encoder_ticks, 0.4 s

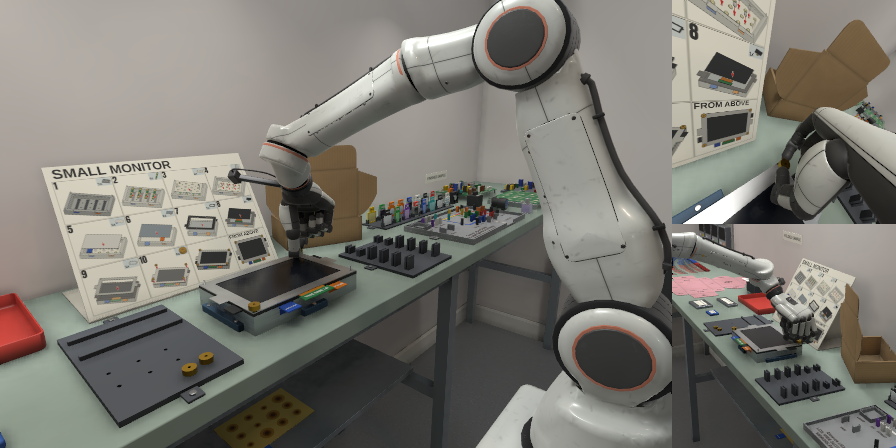R joints -6 15 99 -61 63 69, 679 -53 41, 4 -3 -100, 55 -84 5, 4, tips 24 48 154, 25 83 156, 9 64 89, -14 61 80, -31 59 72. Torso joints 355. Base. Camera 11 531 339, 66 -70 -25, -73 -68 -2
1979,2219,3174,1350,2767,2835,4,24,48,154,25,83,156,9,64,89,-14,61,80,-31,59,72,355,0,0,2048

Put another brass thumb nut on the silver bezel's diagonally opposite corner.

1945,2400,2915,1237,3235,2958,0,25,51,153,27,77,154,9,64,90,-15,61,80,-31,59,73,355,0,0,2048
